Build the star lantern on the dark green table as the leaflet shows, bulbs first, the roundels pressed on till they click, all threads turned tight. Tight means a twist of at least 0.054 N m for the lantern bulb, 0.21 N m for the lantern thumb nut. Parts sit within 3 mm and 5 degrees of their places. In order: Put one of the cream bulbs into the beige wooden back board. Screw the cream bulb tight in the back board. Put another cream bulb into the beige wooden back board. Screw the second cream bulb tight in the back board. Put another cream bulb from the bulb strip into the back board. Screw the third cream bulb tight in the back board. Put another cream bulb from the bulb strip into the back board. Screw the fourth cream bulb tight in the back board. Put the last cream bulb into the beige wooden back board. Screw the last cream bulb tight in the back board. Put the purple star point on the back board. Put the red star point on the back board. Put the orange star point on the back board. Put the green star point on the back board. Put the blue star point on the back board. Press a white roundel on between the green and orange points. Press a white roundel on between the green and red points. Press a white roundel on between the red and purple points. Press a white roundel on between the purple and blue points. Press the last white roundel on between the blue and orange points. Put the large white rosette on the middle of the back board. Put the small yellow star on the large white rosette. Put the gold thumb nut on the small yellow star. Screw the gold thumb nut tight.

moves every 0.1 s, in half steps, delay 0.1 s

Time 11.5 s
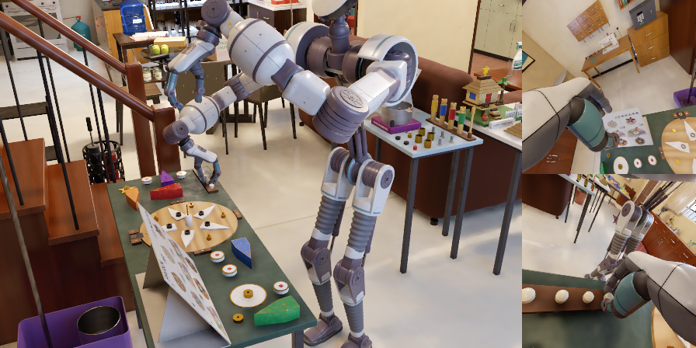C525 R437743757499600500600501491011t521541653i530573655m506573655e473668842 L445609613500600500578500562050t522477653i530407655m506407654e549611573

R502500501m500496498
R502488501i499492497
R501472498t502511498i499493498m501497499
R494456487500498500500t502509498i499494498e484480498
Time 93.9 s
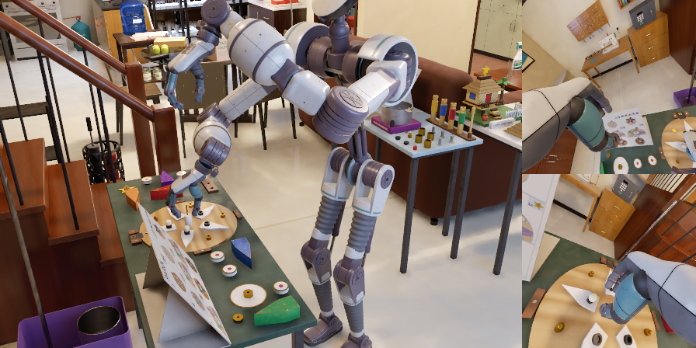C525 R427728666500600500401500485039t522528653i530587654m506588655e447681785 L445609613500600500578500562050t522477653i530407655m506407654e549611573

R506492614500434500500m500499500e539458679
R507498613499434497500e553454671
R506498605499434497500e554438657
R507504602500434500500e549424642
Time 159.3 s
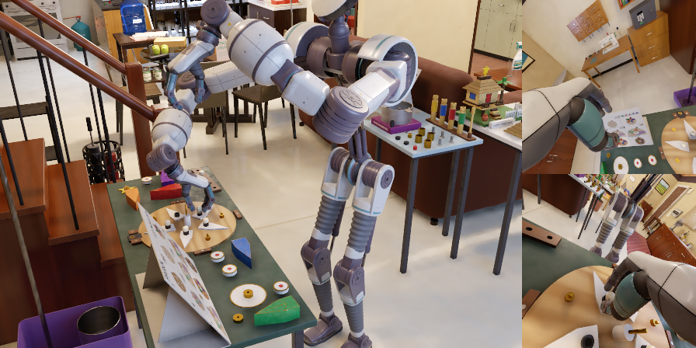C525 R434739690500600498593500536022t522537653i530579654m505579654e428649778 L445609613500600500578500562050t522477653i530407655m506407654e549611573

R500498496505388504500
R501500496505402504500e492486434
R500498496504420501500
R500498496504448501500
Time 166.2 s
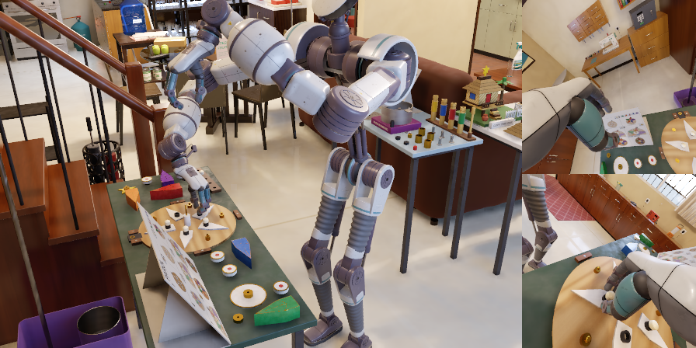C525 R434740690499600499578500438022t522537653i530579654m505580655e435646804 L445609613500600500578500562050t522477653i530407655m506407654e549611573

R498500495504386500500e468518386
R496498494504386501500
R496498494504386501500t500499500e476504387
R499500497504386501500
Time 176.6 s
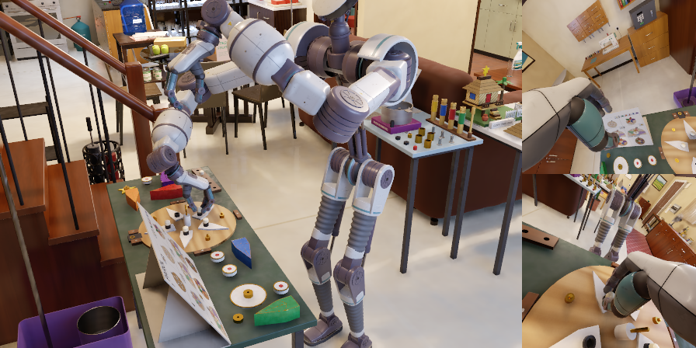C525 R434740690499600501600501492010t521544652i529572654m506576654e431649789 L445609613500600500578500562050t522477653i530407655m506407654e550611573

R501500503496610499500
R501500503496606500500
R500500500496590500500e526474581
R500500500496574500500
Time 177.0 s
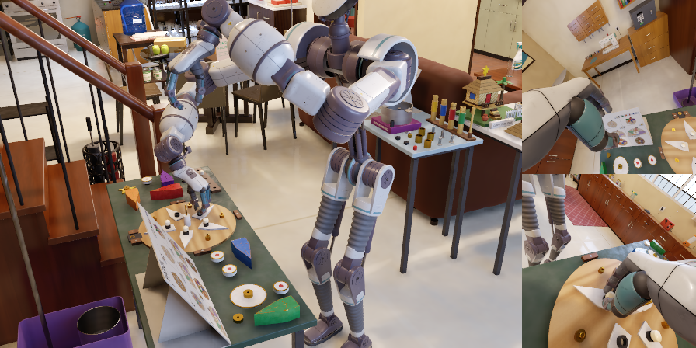C525 R435740690500600502564502423010t521544652i529573654m506576654e436644808 L445609613500600500578500562050t522477653i530407655m506407654e550611573

R500500500496566500500
R500500500497562501500
R500500500497556501500
R500500500497554501500e523514533
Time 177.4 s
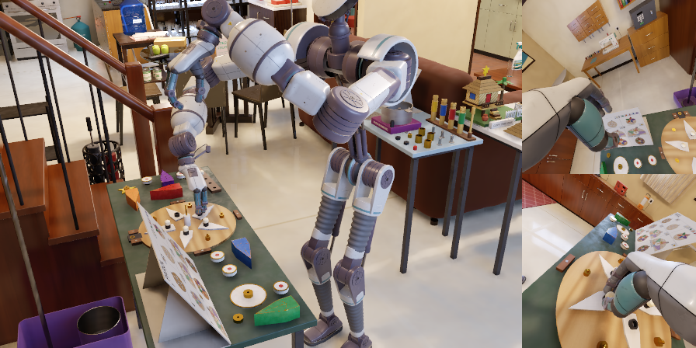C525 R435741690501600501521501402010t522544652i529573654m506575654e439641816 L445609613500600500578500562050t522477653i530407655m506407654e549611573

R500500500497554501500e530534533
R500500500499554502500e533544530
R500500500499554502500
R498500499499556504500
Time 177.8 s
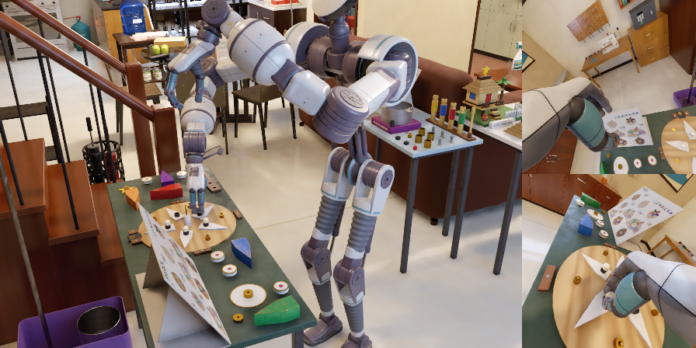C525 R435741689502600501481501402010t522544652i529573654m506575654e445649822 L445609613500600500578500562050t522477653i530407655m506407654e550611573

R498500499499556504500
R498500499501562503500
R498500499502576501500
R496498499501586503500
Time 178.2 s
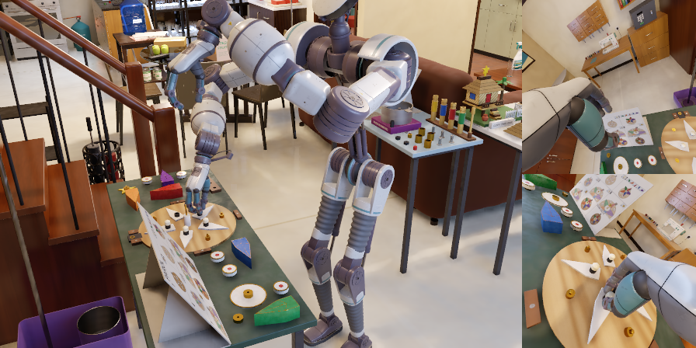C525 R435741689501600500440501420010t521544652i530573654m506576654e449659821 L445609613500600500578500562050t522477653i530407655m506407654e550611573

R496498499501586503500t501512497i500490497
R496498500501580503500t501508498i500493498m500496498e511572444
R496498500502564501500t503510497
R497498503502548501500i499496498m500495498
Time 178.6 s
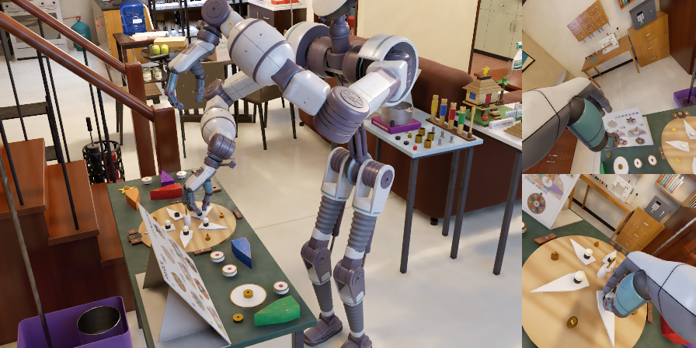C525 R435741688501600499405500468010t519543653i531570654m505576654e452674811 L445609613500600500578500562050t522477653i530407655m506407654e550611573

R499498504504528501500t505513496i499495498
R499498504504512501500t505514496i499494498m501494498
Rt504515495m501493497
hold
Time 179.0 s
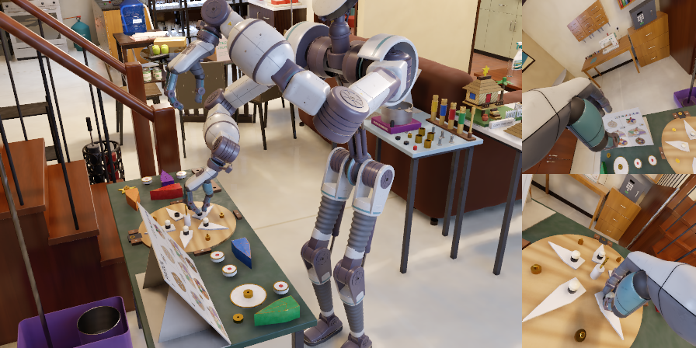C525 R435741688500600499401500486009t520544652i531569654m506576654e453678807 L445609613500600500578500562050t522477653i530407655m506407654e550611573

Rt503512497i499495498m500494498
Rt501504499i500498499m500498499
Rt500499500i500501500m500501500
R498500506
Rt500499500i500501500m500501500
Ri500501500m500501500
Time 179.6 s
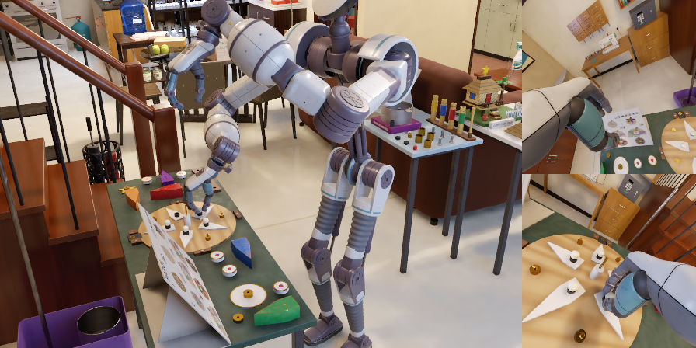C525 R435740688500600500401500486012t520541653i531571654m506577654e453678807 L445609613500600500578500562050t522477653i530407655m506407654e550611573

R499500504t499498500i500503500m500503500
R499490504500498500500t500494500i499509500m500506500
R501474503t500489500i499515500m500509500
R503452499t501488500i498516500m500508500
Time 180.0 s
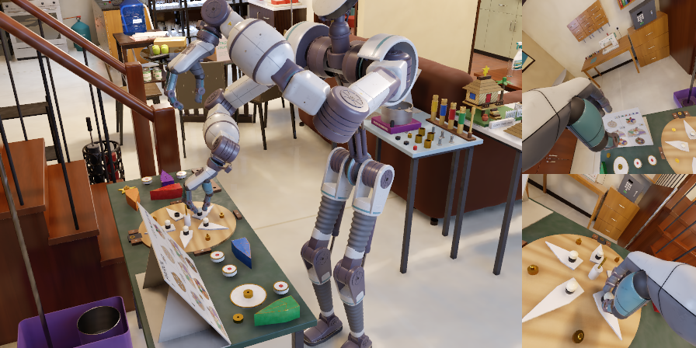C525 R435739689500600500401500486022t520537653i531577654m506581654e453677808 L445609613500600500578500562050t522477653i530407655m506407654e550611573

R503434499t501493500i499508500e480476496
R500416500i500501500m500501500e476470495
R498404499e477470493
R501410498e480472492
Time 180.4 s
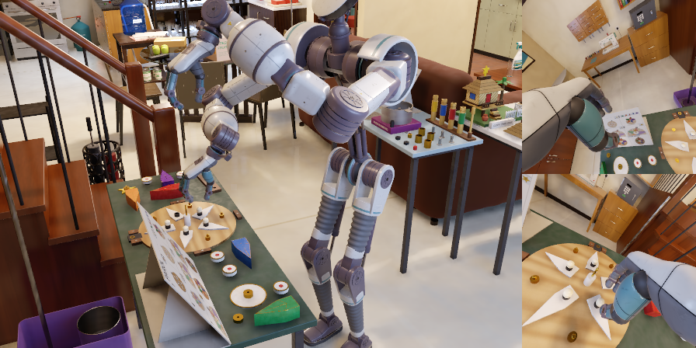C525 R435723689500600499401499486039t521529653i530588654m506588654e448672807 L445609613500600500578500562050t522477653i530407655m506407654e549611573

R502428501
R500458500
hold
hold
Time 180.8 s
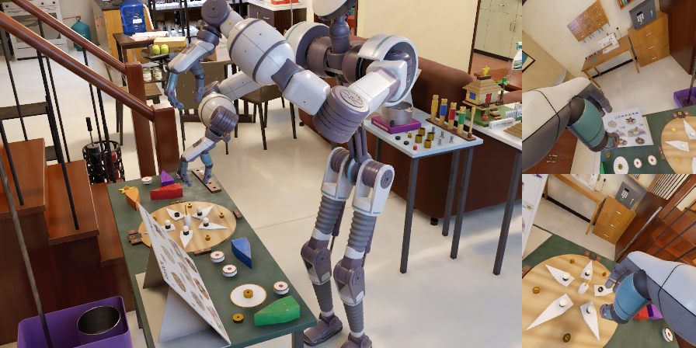C525 R435711689500600499401500485038t521529653i530587654m506587654e446669806 L445609613500600500578500562050t522477653i530407655m506407654e550611573

hold
hold
hold
R503498499500498500500
R504496495501496498500e503508497
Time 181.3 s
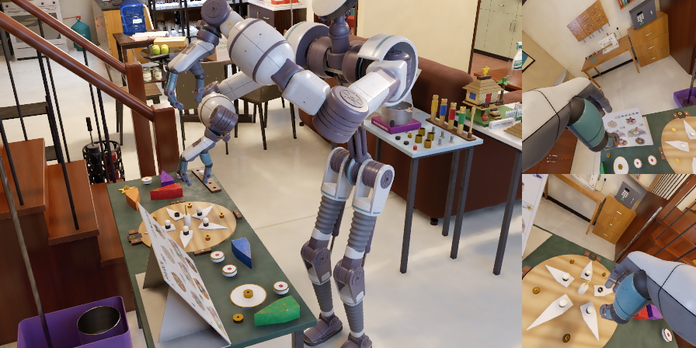C525 R435711688500600500401500485038t521529653i530587654m506587654e446669806 L445609613500600500578500562050t522477653i530407655m506407654e550611573

R503494493499494497500e508516497
R504494491500494496500e510520496
R504492489500492496500e513522494
R504486489498490495500e515526495
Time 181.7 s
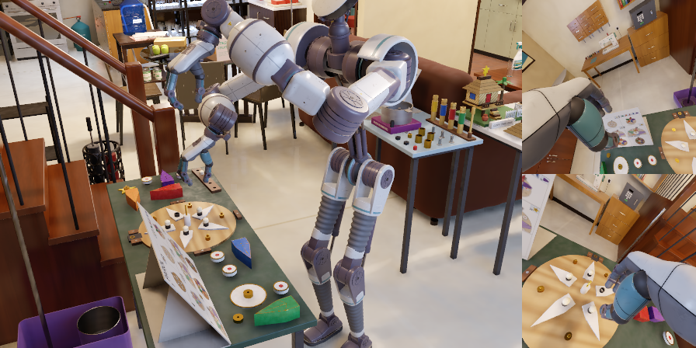C525 R436709687503600500402503481038t521529653i530587654m506587654e448673805 L445609613500600500578500562050t522477653i530407655m506407654e550611573

R506488490498488495500e519532497
R504488491498486495500e523538496
R499482491498486495500e527538496
R501484496497486492500e531540497
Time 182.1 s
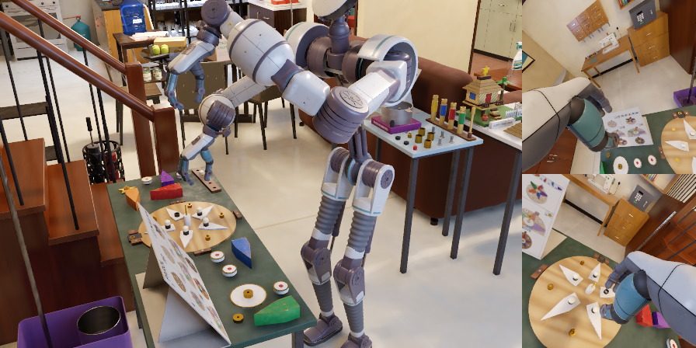C525 R437706684507600498404506471038t521529653i530587654m506587654e453680804 L445609613500600500578500562050t522477653i530407655m506407654e550611573

R500484500496484494500e537544500
R496484505496484494500e540548501
R491484512493484495500e544548502
R488486519493484495500e550548505
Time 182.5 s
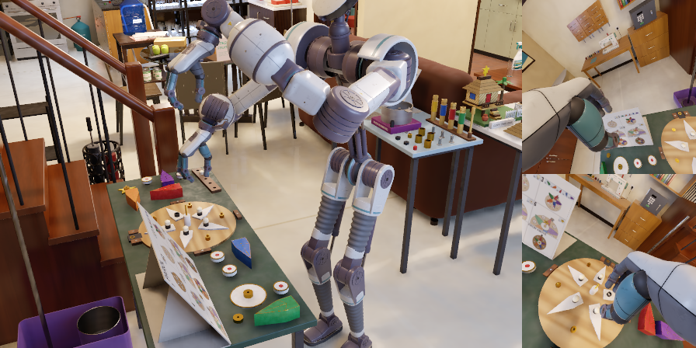C525 R437703684512599496409510460038t521529653i530587654m506587654e461690804 L445609613500600500578500562050t522477653i530407655m506407654e550611573

R484490528495486496500e555550507
R482490536494486498500e559546508
R482496546494486498500e567546511
R478498556494488500500e570546513
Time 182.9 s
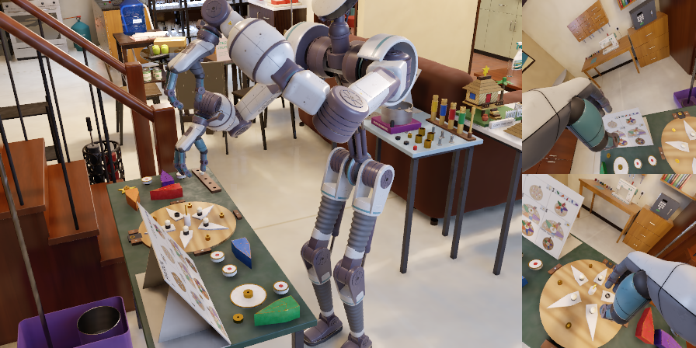C525 R434700691516598493415510449038t521529653i530587654m506587654e474700806 L445609613500600500578500562050t522477653i530407655m506407654e550611573

R476502566495490502500e571542515
R477508575497492503500e573540516
R476510583497494503500e575534517
R477512590499494504500e576528519
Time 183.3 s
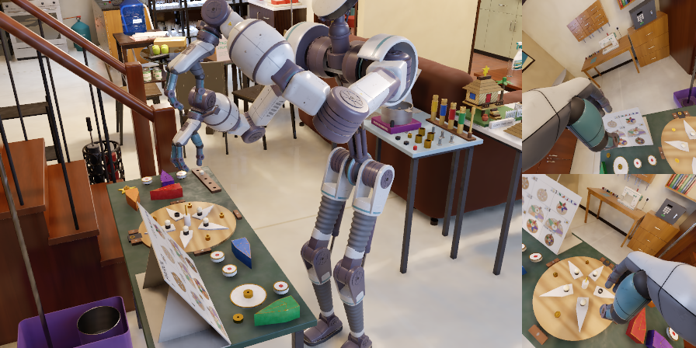C525 R429701705516598490419507442038t521529653i530587654m506587654e491709810 L445609613500600500578500562050t522477653i530407655m506407654e550611573

R481516598500494506500e578524520
R487518604502496507500e579522523
R490520608502498505500e577518522
R493518609504498506500e575512523
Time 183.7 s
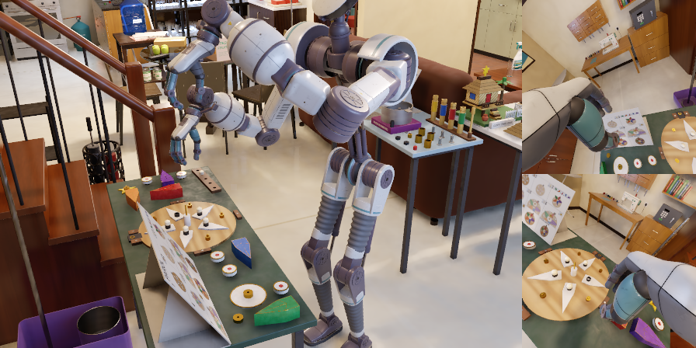C525 R425704727512599489421503439038t521529653i530587654m506587654e508714815 L445609613500600500578500562050t522477653i530407655m506407654e550611573

R498518609506500507500e573508522
R503518607506500507500e571504522
R506516604506500507500e565502521
R508512598508500507500e559500519
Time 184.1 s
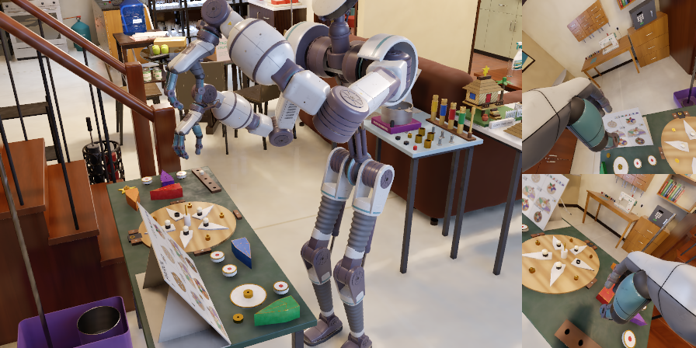C525 R424708750507599491421500439038t521529653i530587654m506587654e524715819 L445609613500600500578500562050t522477653i530407655m506407654e550611573

R511512591509502506500e555498518
R511508582509502506500e547494517
R512506574507500505500e542494514
R514506563507500503500e536494512
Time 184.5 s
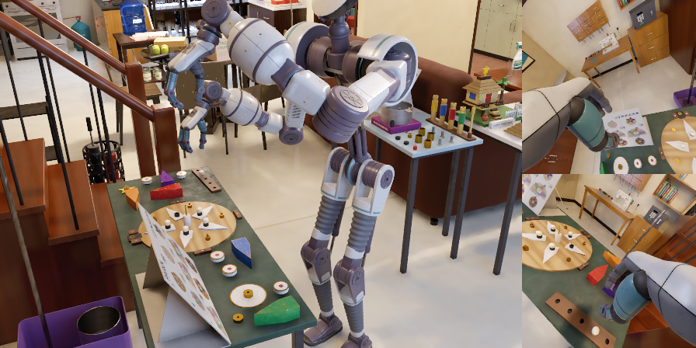C525 R427710770502600496421499439038t521529653i530587654m506587654e536715823 L445609613500600500578500562050t522477653i530407655m506407654e550611573

R510504551507502503500e529494509
R509502538e520496508
R507502524504500501500
R502502512
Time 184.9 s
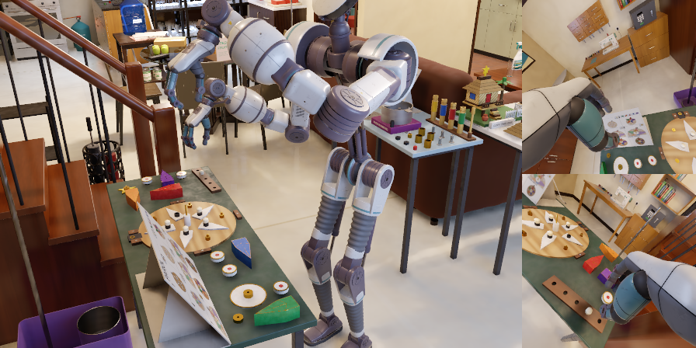C525 R429710780500600499420500440038t521529653i530587654m506587654e541714824 L445609613500600500578500562050t522477653i530407655m506407654e549611573

R499500502
hold
hold
hold
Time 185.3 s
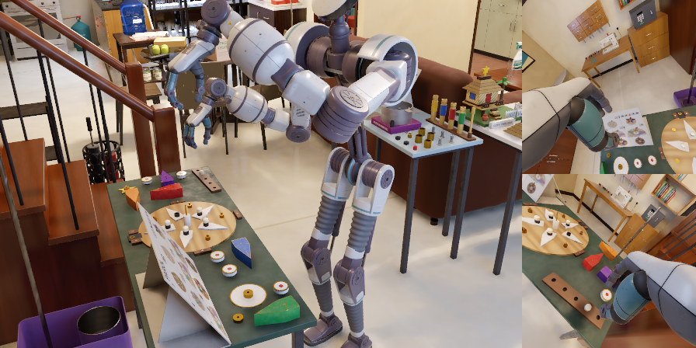C525 R429711781500600500421500439038t521529653i530587654m506587654e541714825 L445609613500600500578500562050t522477653i530407655m506407654e549611573

R501512498
R501530498
R503552497
R502568494
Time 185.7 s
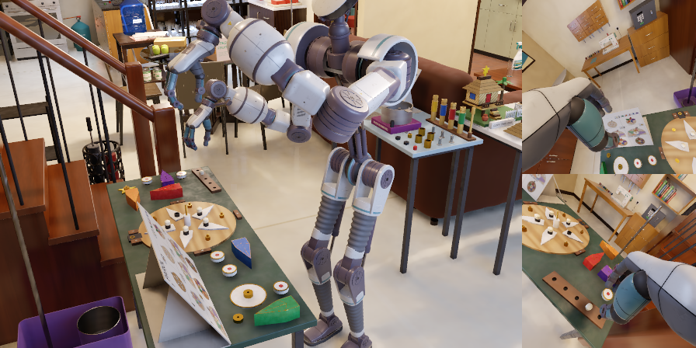C525 R429715780500600500421500439038t521529653i530587654m506587654e544714823 L445609613500600500578500562050t522477653i530407655m506407654e549611573

R502580494e540516471
R502580494e539514468
R503564497
R501540498
